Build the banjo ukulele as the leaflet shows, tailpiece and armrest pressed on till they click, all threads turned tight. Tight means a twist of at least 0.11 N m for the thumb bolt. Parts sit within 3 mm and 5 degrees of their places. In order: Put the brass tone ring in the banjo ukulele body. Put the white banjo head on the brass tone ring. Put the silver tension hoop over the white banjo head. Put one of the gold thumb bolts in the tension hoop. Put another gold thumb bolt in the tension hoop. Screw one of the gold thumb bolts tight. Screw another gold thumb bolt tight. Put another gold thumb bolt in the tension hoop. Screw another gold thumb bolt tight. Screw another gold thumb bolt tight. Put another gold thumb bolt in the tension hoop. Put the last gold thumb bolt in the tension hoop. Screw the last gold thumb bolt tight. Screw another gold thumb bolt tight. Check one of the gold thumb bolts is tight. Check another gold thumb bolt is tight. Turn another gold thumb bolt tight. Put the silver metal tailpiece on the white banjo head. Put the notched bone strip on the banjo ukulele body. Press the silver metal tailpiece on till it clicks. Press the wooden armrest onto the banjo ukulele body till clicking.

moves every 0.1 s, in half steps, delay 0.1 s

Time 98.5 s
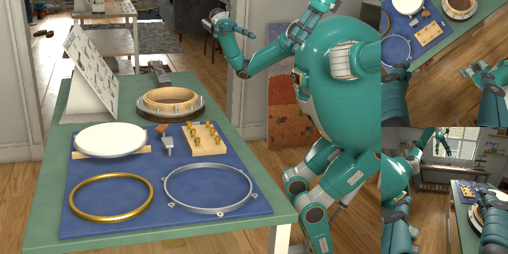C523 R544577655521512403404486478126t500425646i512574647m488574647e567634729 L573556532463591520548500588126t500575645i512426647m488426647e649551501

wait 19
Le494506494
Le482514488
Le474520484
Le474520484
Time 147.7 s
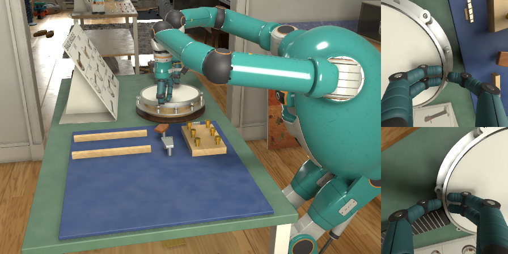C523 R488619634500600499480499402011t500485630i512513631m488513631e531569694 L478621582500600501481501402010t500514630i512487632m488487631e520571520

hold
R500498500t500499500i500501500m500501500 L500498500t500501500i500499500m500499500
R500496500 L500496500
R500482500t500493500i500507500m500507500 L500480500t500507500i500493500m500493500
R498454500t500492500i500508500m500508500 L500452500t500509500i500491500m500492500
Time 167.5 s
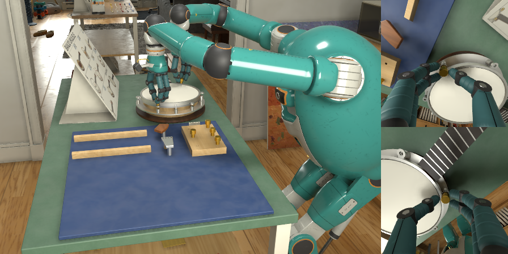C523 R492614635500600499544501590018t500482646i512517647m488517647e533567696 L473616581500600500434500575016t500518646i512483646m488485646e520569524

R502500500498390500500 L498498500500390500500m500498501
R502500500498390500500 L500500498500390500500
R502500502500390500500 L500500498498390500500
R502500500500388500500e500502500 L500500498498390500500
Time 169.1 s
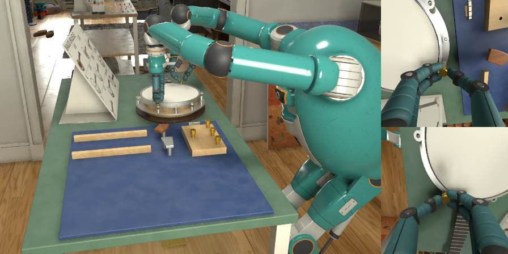C523 R493614636500600499406500467008t500487645i512512646m488511646e533571697 L473616580500600500494500400008t500513645i512488646m488488646e520567523

R500500498500608500500t500510496i500494498m500494498e502488500 L498500502500606500500e500500502
R498500498500612500500t500512495i500493498m500493498 L500500502500610500500t500491496i500506497m500507497
R498500498500610500500 L500500502500612500500t500489495i500507497
R498500500500610500500m500493497 L500500502500612498500t500488495m500508497
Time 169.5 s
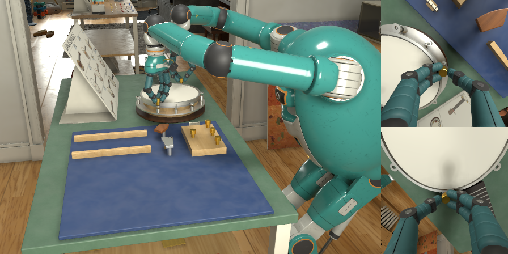C523 R493614635500600499413501549008t500487645i512512646m488511646e533570697 L473616580500600500422500437008t500513645i512489646m488488646e520568523

R498500500500612500500i500493497 L500500502500610498500
R498500500500612500500e500488496 L502500502500610500500
R498500500502610500500 L502500502500612500500
R498500500502610500500 L502500502500612500500
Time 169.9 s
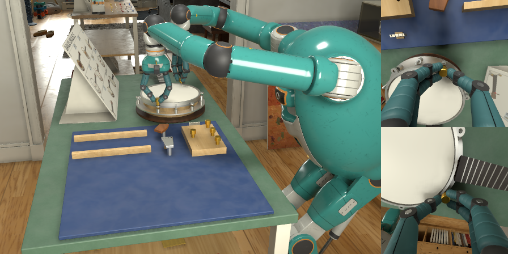C523 R493614635500600499468501595007t500487645i512511646m488511646e533569696 L473616580500600500400500505007t500513645i512489646m488488646e520568524

R498498502500610500500 L502500502500610500500
R498498502500612500500 L502500500500610500500
R498500502500612500500e502488498 L502498500500612500500
R498500502502610500500 L502498500500610500500
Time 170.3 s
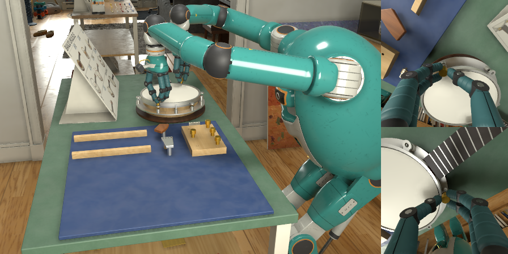C523 R492614635500600499548501588007t500487645i512512646m488511646e533568696 L473617581500600500437500578007t500513645i512489646m488488646e520569524

R500498504502610500500 L502498500500610500500
R500498504500612500500 L502500498500612498500
R500500504500612500500 L502500498500612498500
R500498504502610500500 L502498498500610500500
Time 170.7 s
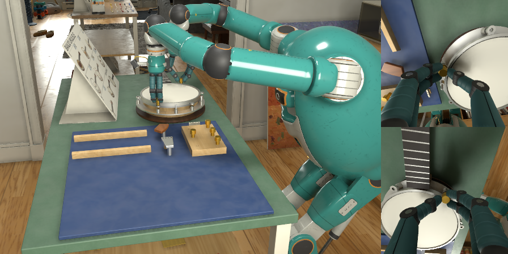C523 R492614635500600499597500523007t500487645i512512646m488511646e534566696 L473617581500600500516500599007t500513645i512489646m488488646e520569524

R502498502502610500500e504486500 L502498498502610500500
R502498502500610500500 L502498496502610500500
R502498502500610500500 L500498496500610500500
R502498502500610500500t500509496i500494498m500494498 L500500498500610500500t500491496i500505498m500506497
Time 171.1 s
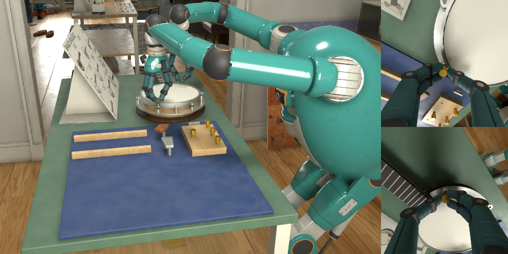C523 R492614636500600499582499443007t500487645i512512646m488512646e535564697 L474616581500600500584500555007t500513645i512489646m488488646e520570523

R502498500500610500500t500503499i500498499m500498499 L500498498500610500500t500497499i500502499m500502499
R502498500500604500500t500499500i500501500m500501500 L500498496500604500500t500501500i500499500m500499500
R502500500500568500500t500498500i500502500m500502500 L498500498500568500500t500502500i500498500m500498500
R500500500500520500500t500497500i500503500m500503500e500490496 L498500500500520500500t500503500i500497500m500497500
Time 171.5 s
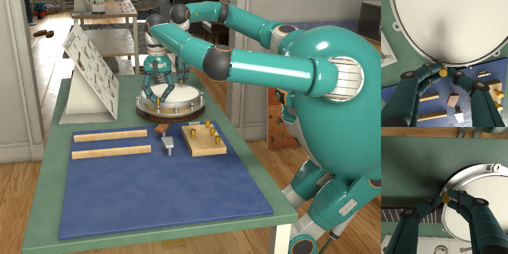C523 R492614636500600499509499400010t500486645i512513646m488513646e535564697 L474616580500600500596500471010t500514645i512487646m488487646e520570523

R500500500500462500500 L500500500500462500500m500497500
R498500500500414500500m500502500 L502500502500414500500
R498502500500394500500t500498500 L500502502500392500500
R498500498500390500500i500501500m500501500 L500502502500390500500t500501500i500499500m500499500
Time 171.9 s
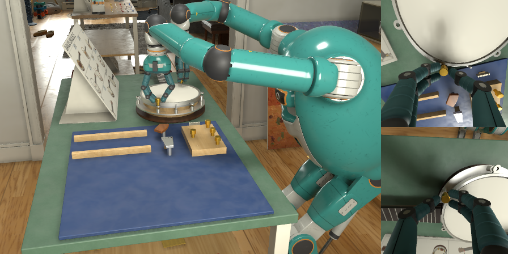C523 R492614636500600499545499411015t500484645i512516646m488516646e535564697 L474616580500600500600500508015t500517645i512485646m488484646e520570523

R500500498500388500500m500501500 L500500502500390500500
R500500498500388500500t500499500i500501500m500501500 L500500502500390500500t500501500i500498500m500499500
R500500498500390500500m500501500e498500498 L498500502500390500500t500501500
R500500498500390500500 L498500502498388500500
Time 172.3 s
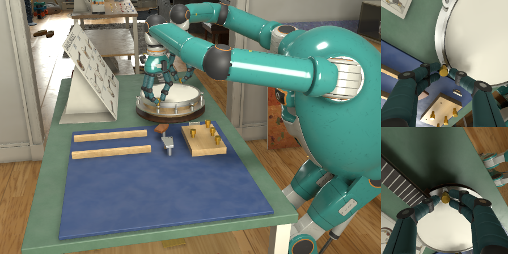C523 R492614636500600499593500464017t500482645i512516646m488516646e534566697 L474617580500600500569500572017t500518645i512484646m488484646e520570523

R500500498500390500500 L498500500498388500500
R500502498500390500500 L498500500500390500500
R500500498500390500500 L498498500500390502500
R502500500500388500500 L498498500500390502500
